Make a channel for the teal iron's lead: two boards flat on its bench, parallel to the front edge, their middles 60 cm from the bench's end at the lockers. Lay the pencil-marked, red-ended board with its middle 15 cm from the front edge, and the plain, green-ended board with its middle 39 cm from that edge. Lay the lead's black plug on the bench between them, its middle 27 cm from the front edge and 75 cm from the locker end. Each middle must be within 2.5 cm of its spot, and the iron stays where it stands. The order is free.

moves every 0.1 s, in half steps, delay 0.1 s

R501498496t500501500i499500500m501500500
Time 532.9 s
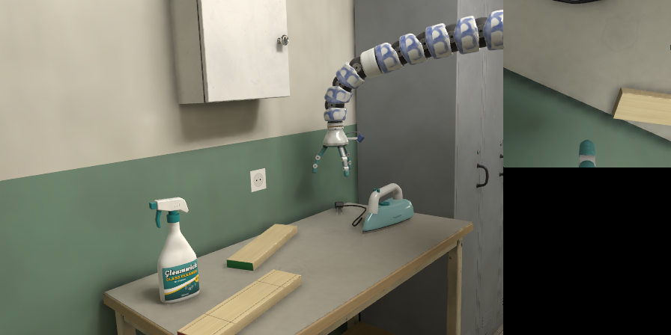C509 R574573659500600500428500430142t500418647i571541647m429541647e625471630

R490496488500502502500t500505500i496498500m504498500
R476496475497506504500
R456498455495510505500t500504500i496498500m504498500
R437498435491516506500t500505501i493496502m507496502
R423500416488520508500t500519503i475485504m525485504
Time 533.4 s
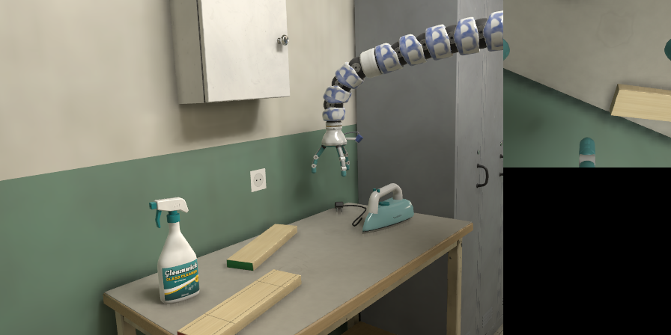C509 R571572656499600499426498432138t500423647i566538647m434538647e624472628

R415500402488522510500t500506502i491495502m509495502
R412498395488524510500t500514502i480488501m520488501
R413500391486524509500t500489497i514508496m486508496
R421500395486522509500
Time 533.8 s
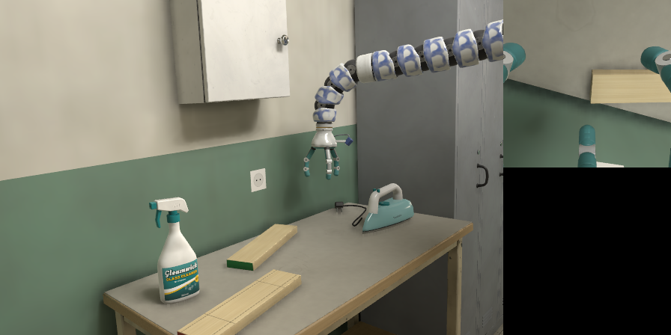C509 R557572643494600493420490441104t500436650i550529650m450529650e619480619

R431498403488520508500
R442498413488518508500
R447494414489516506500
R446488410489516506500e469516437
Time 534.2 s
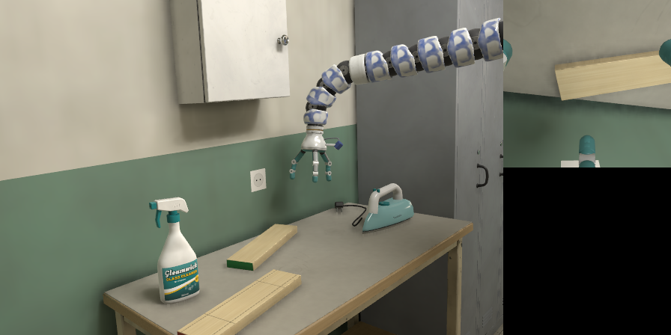C509 R545573627488598486414483452132t500425647i564537647m436537647e611480610

R442480399487518506500e471506437
R439472392487520506500e477510439
R440460390486520508500e478510445
R440452389486520508500e484514448
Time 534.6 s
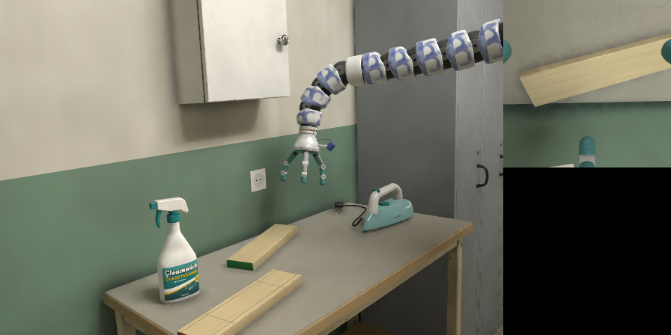C509 R536571613484597481410478462134t500425646i564537646m436537646e606483601

R443450383484520507500e486514446
R446450379483520505500e484506444
R447448376483520505500e485502442
R449446374483520505500
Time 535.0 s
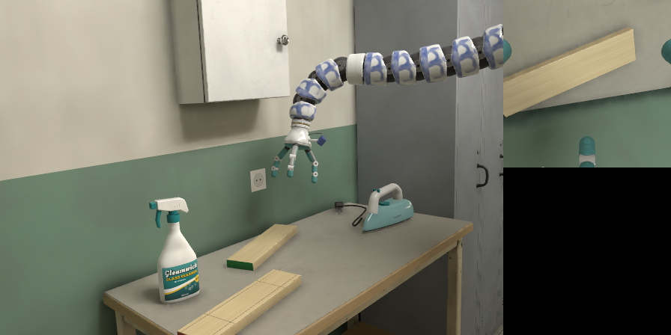C509 R526563595478594475408472474134t500425646i564537646m436537646e604486591

R453446375483520505500
R458448372481520504500
R462450370481520504500
R464448373481520504500
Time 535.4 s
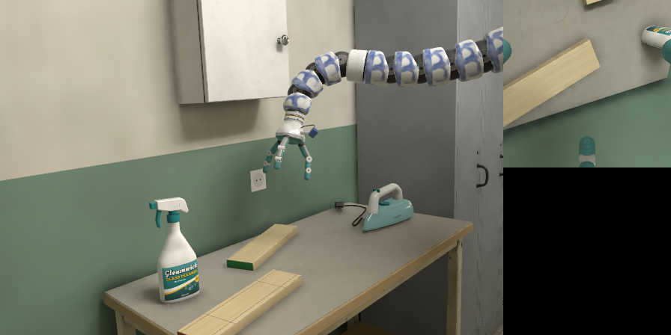C509 R518555575473591470406468488134t500425646i564537646m436537646e602487582

R466448369481518504500
R471450366481518502500
R473452368481518502500
R477452377481516502500
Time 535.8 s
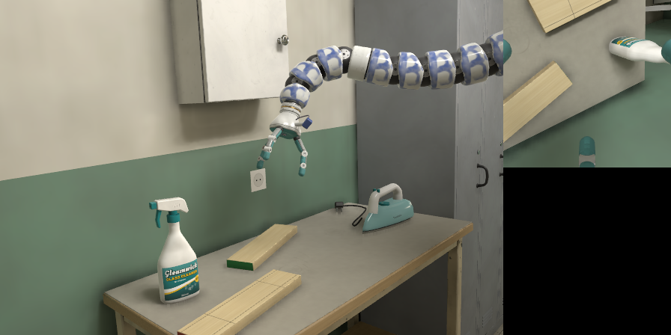C509 R513548557468588464406466499134t500425646i564537646m436537646e601488572

R481456386483514503500
R486462404485512501500
R491470423487510502500
R494480448
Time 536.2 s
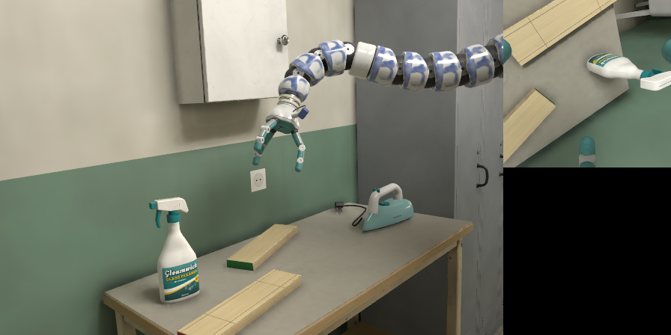C509 R508540536464584459407465512134t500425646i564537646m436537646e600488562

hold
hold
hold
hold
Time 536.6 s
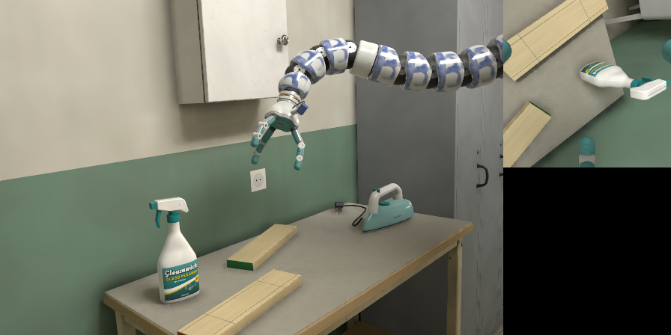C509 R507538529462582457407466516134t500425646i564537646m436537646e600488559

hold
hold
R502496498
hold
R503496496
hold
hold
R502498498
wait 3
R502504498e498508500
R502514498e498518500
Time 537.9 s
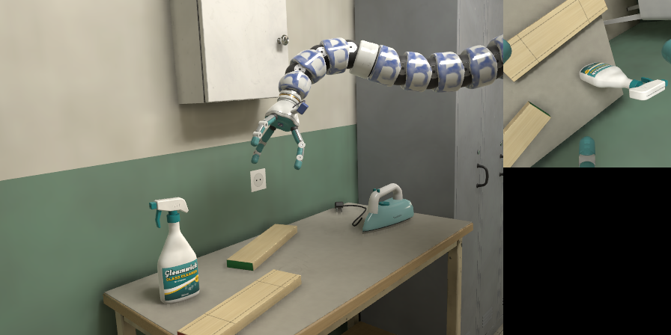C509 R507537529462582457408465516134t500425646i564537646m436537646e600488559

R502526498e498530500
R502538498e498540500
R502548500e500548502
R502558500e500556502
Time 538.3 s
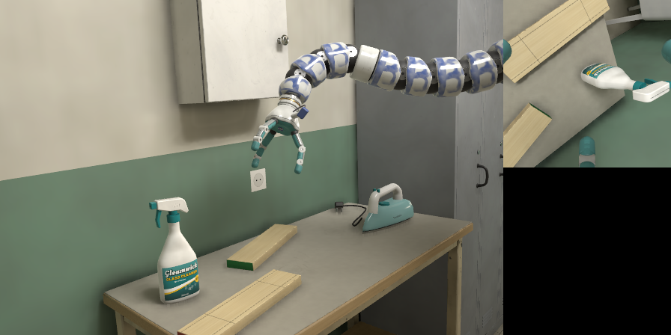C509 R507541529462582457408465516134t500425646i564537646m436537646e600492559

R502568500e500562502
R502564500e500560500
R502556498e500554500
R500548498e500550500
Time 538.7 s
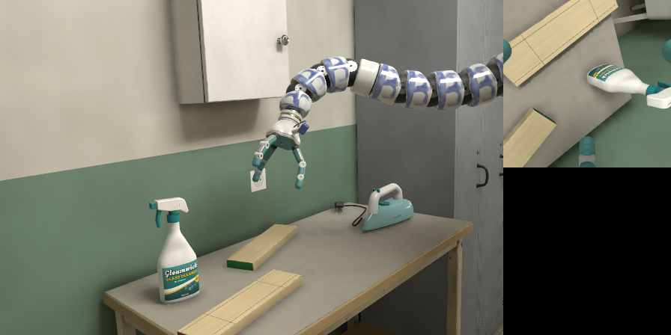C509 R508550529462582457408466516134t500425646i564537646m436537646e600502559

R501552496e500552500
R502554498e500554502
R502552498e500554502
R502554500e500556502
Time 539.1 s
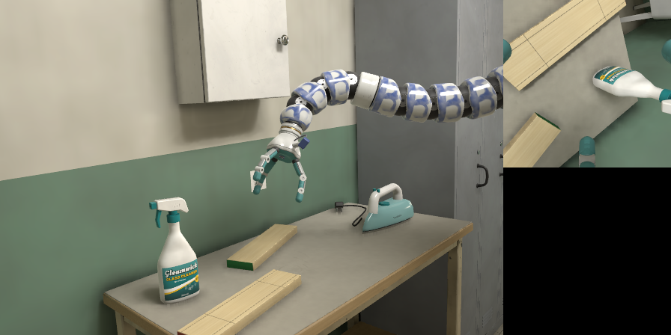C509 R507560529462582457408465516134t500425646i564537646m436537646e600510559

R502556500e500556502
R502556500e500554502
R502550498e500550502
R500548498e500550502
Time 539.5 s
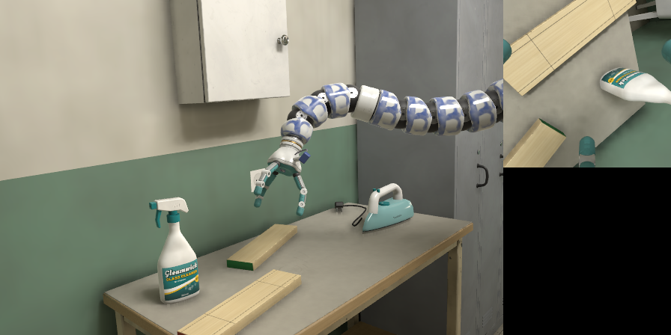C509 R508568529462582457408465516134t500425646i564537646m436537646e600519559

R500550498e498554502
R500558498e498558502
R502562498e500562500
R502558498e500558502
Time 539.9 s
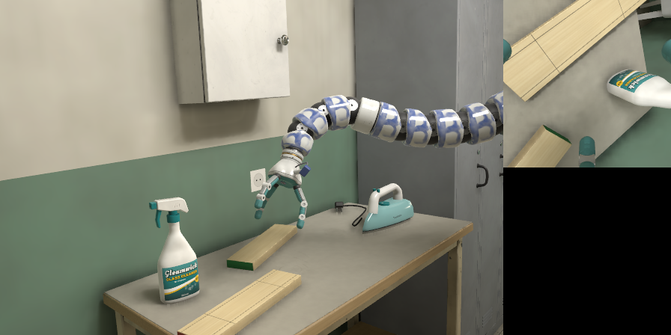C509 R507577529462582457408465516134t500425646i564537646m436537646e600528559

R502558498e500560500
R502556500e500558502
R502558498e500558500
R502552500e500554502
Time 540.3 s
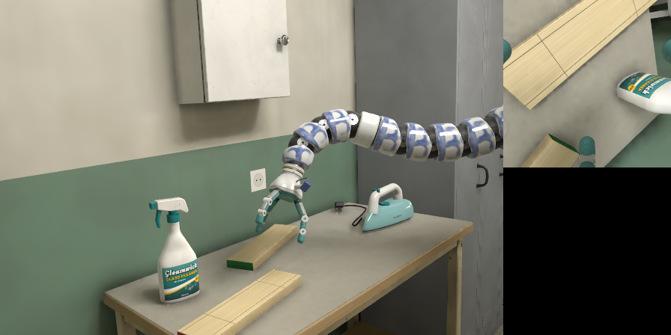C509 R508587529462582457408465516134t500425646i564537646m436537646e600537559

R500554498e500554502
R500554498e500556502
R502558500e500558502
R502554498e500556500
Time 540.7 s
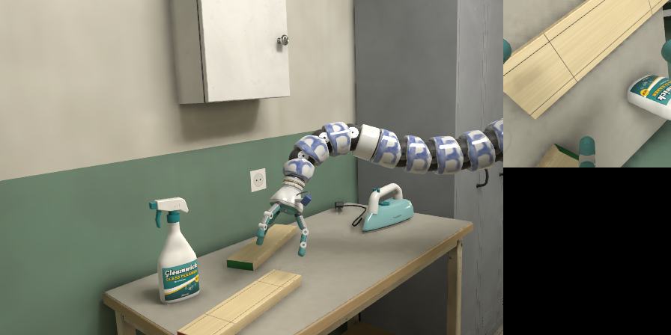C509 R507596529462582457408465516134t500425646i564537646m436537646e600546559

R502550498e498552500
R500540498e498546502
R500530500e498538502
R500518498
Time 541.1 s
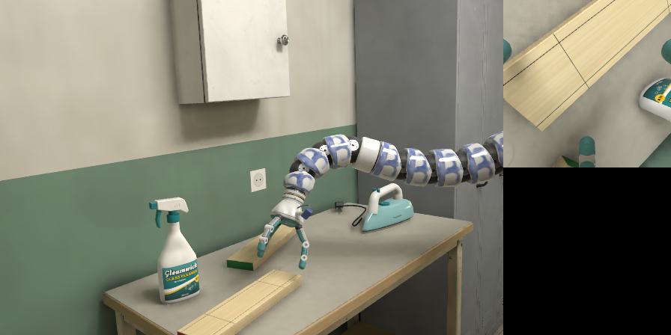C509 R508604529462582457408465516134t500425646i564537646m436537646e600555559

hold
R502502498
hold
hold
R500514498499502496500
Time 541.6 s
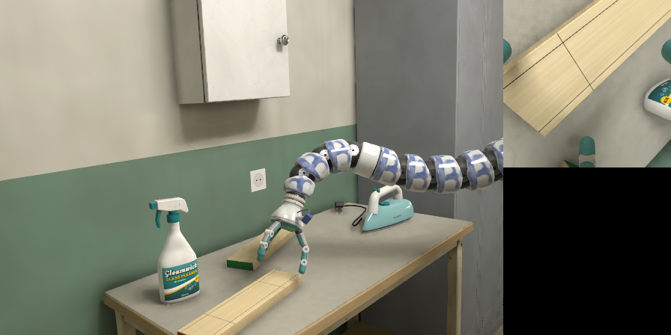C509 R507607529462582457408465516134t500425646i564537646m436537646e600558559

R498528500500502490500
R498542500500502490500
R498550500500502490500
R500550498
